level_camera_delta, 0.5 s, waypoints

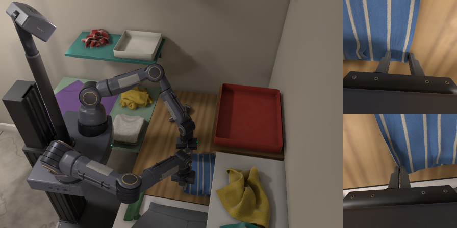R 35 1371 878, 4 100 -1, 97 -4 -22, 2. L 55 1391 1100, 1 100 0, -100 1 7, 40. Base. Camera 2154, -1 70 72, 100 2 0

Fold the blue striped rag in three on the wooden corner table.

R500500500500500500502 L503501500500500500490 B500500500
